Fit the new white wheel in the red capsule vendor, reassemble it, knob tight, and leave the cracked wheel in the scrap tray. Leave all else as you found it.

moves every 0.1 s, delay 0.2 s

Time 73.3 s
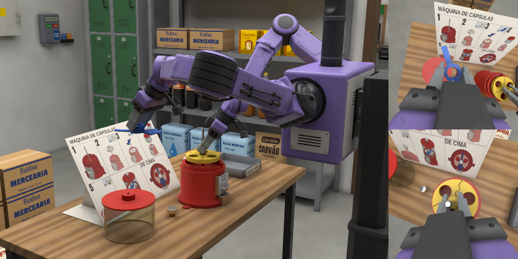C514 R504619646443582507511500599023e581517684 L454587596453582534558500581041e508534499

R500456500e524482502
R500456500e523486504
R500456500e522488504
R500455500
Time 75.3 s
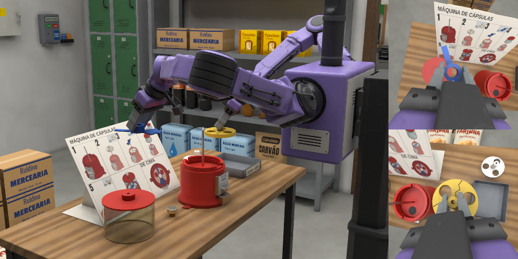C514 R522612691444582515527500596023e618521708 L454587596453582534558500581041e508534499

R521544548500504500500
R520543547500504500500
R519541545501504500500
R517536540501504500500
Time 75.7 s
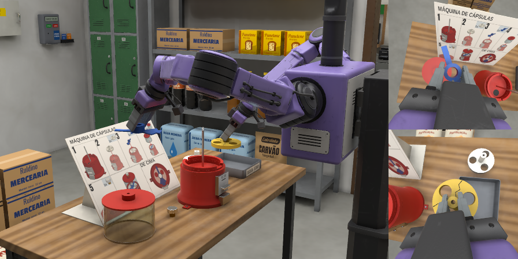C514 R530630710446582518532500595023e626535715 L454587596453582534558500581041e508534499

R513526529
R508515518
R504508510500501500500
R502505506
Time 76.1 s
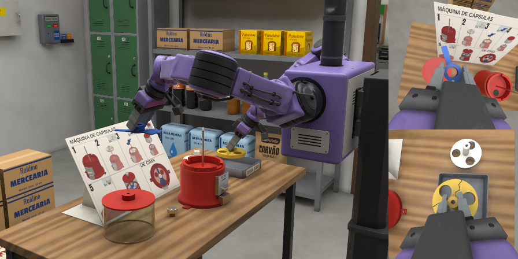C514 R536642723446582520535500594023e628542717 L454587596453582534558500581041e508534499

R502503503
R501501501
hold
hold
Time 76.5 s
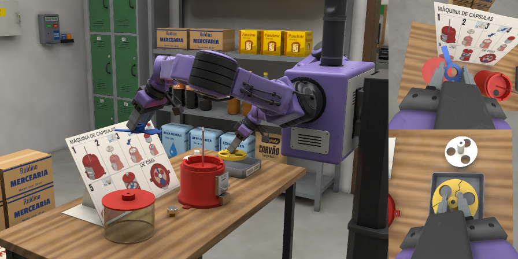C514 R537644725446582521536500593023e628543718 L454587596453582534558500581041e508534499

R501511499
R502522498
R502530498
R502530499
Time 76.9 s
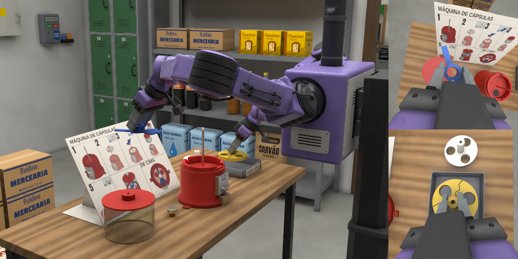C514 R537648725447582521536500593023e628546718 L454587596453582534558500581041e508534499

R501525500
R501519500
R500510500
hold
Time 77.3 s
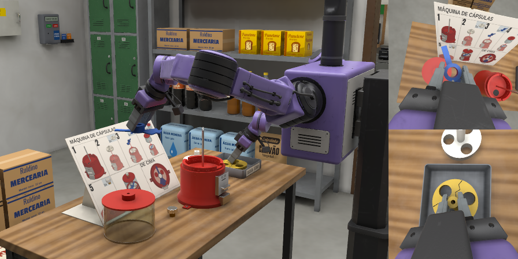C514 R537657725447582521536500593023e626553719 L454587596453582534558500581041e508534499

hold
hold
R500501500500500500522
hold
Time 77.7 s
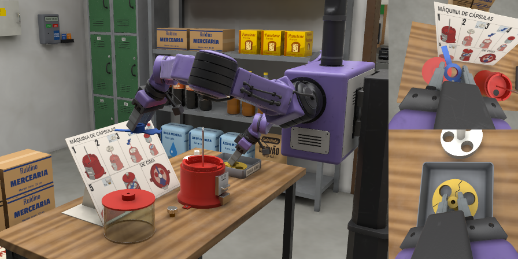C514 R537658725446582521536500593023e626554719 L454587596453582534558500581041e508534499

hold
hold
R501495499500500500515
R503488499
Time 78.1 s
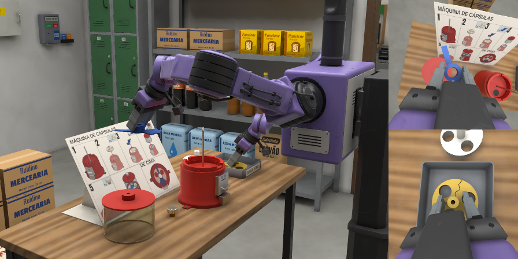C514 R537659725446582521536500593045e626554719 L454587596453582534558500581041e508534499

R505481498
R507476497
R503476500500503500500
R496477506500509500500
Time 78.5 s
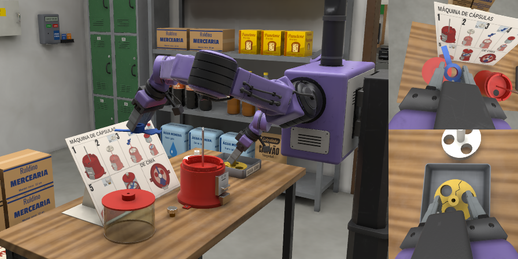C514 R539653724446582521536500593060e629550719 L454587596453582534558500581041e508534499

R483482515500514500500
R469487523500515500500
R457493529500514499500
R452497531500513499500
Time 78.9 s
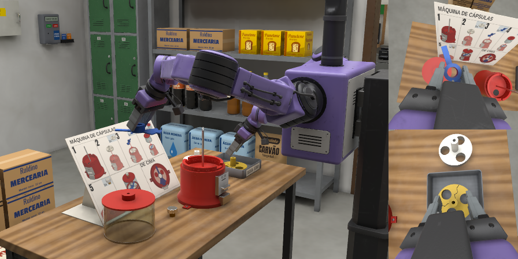C514 R534646729449582528548500588060e626547718 L454587596453582534558500581041e508534499

R450498531500514500500
R451499532500514501500
R454499530500514501500
R459499527501512500500
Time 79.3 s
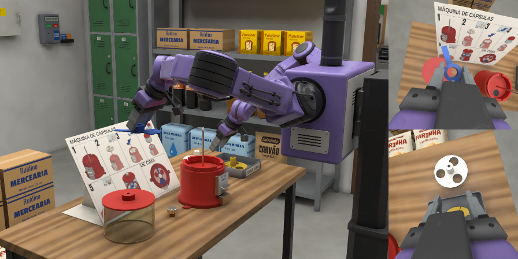C514 R519645739455582535561500580060e610545716 L454587596453582534558500581041e508534499

R468499520501510500500
R479499513500506500500
R489500507500503500500
hold
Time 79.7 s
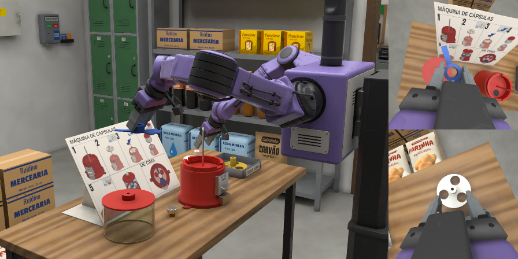C514 R506645748460582541571500570060e593548710 L454587596453582534558500581041e508534499

hold
hold
hold
R497506503
R495512506
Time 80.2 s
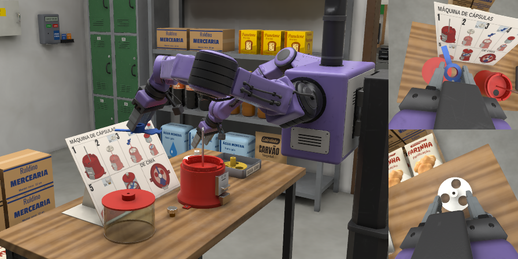C514 R504645749461582541572500569060e591550709 L454587596453582534558500581041e508534499

R492519509500501501500
R491522510
R492523508
R494522507
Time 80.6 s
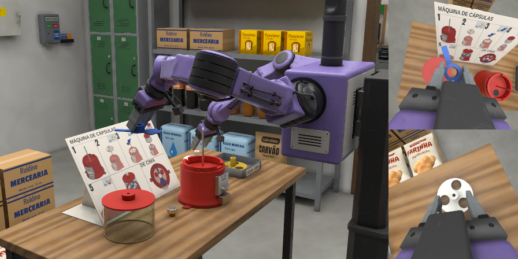C514 R502649751461582542573500569060e588554708 L454587596453582534558500581041e508534499

R497518504
R499514502
R500509500
hold
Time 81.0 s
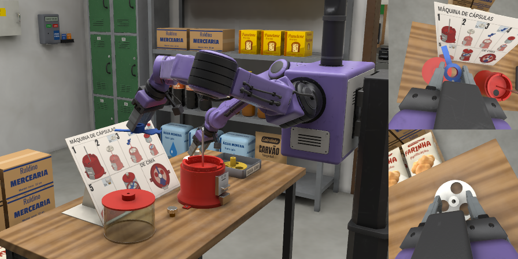C514 R500657753461582542573500568060e584563706 L454587596453582534558500581041e508534499

hold
R500500500500500500460
R500499500500500500460
R500500500500500500460
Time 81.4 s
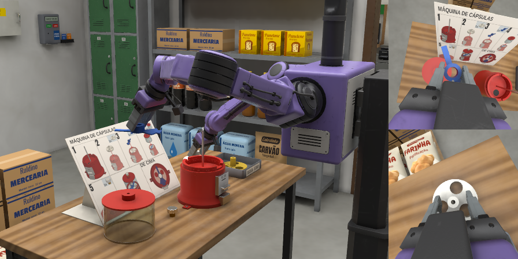C514 R500659753460582542573500568060e584564705 L454587596453582534558500581041e508534499

hold
R500500500500500500460
R500499500500500500477
hold
hold
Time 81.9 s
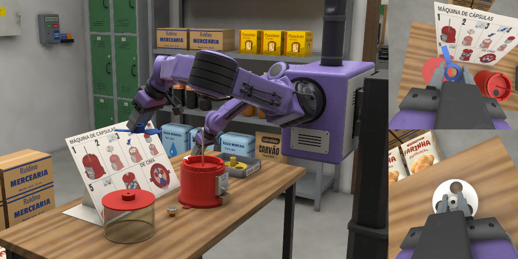C514 R500659753460582542573500568023e584564705 L454587596453582534558500581041e508534499

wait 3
R500490500
R500479500500499500500e508485506
R500461498500493500500e517474512
R500448494500486500500e528467516
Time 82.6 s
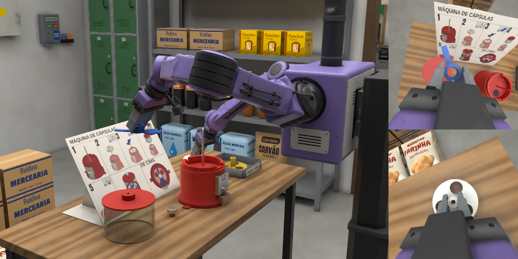C514 R500657754460582542573500568023e584563706 L454587596453582534558500581041e508534499

R499438488500480500500e534464517
R499436481500478500500e537469516
R499439473500477500500
R500443466500476500500
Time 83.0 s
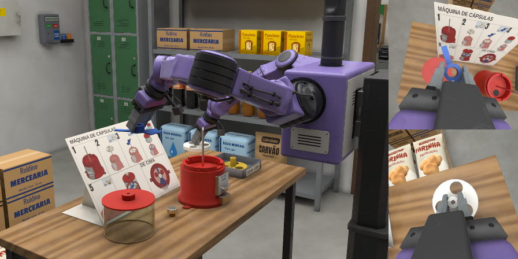C514 R499639751454582535560500580023e592553710 L454587596453582534558500581041e508534499

R500448459500476500500
R501453452500476499500
R502459445500476499500e523488504
R502464439499476500500e520491503
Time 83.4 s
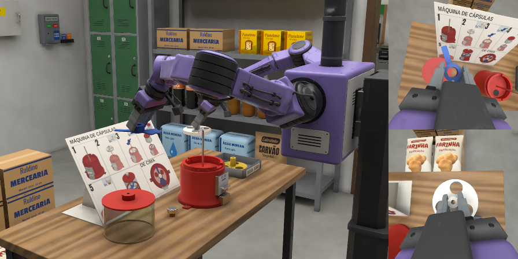C514 R499618737445582519532500595023e606542714 L454587596453582534558500581041e508534499

R503469435499477500500e515493502
R503473433499478500500e510492500
R504476432500479500500e506492499
R504476432500479500500e502492498
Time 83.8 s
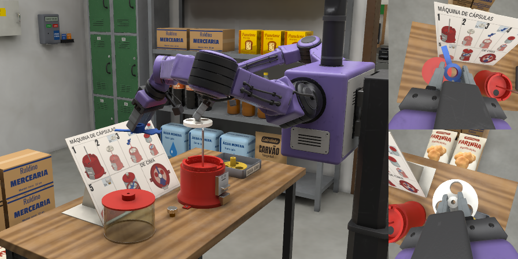C514 R500607718443582505508500600023e612539715 L454587596453582534558500581041e508534499

R504476431500479500500
R504476432500478500500
R505477431499479500500
R505477431499479499500
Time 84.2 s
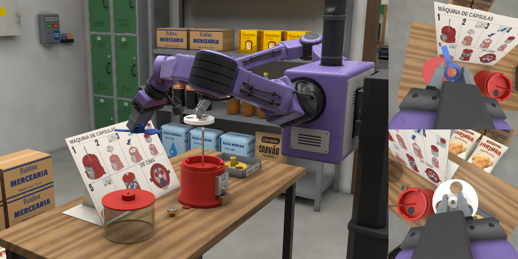C514 R501599694443582491483499599023e613536714 L454587596453582534558500581041e508534499

R505477431499479499500e486492493
R505477432500480500500e483493492
R505480433500481500500e482493491
R505483435500481500500e479493489
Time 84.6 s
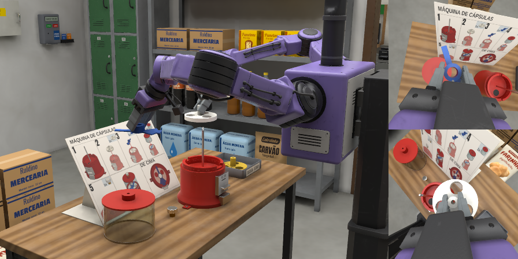C514 R502591670448582477459500591023e610532712 L454587596453582534558500581041e508534499

R505493446499480500500
R505502460499480500500
R503509478499486500500
R502511491
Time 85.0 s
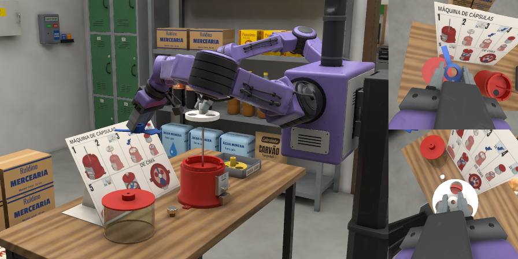C514 R504586648455582465439500579023e602530708 L454587596453582534558500581041e508534499

R501511498
R501510500
R500507500
hold
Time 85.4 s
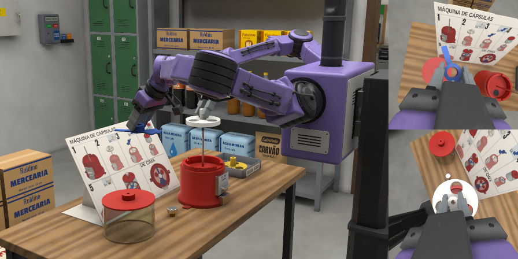C514 R504590645458582461432500573023e599533708 L454587596453582534558500581041e508534499

hold
hold
hold
R501500499
R501502499
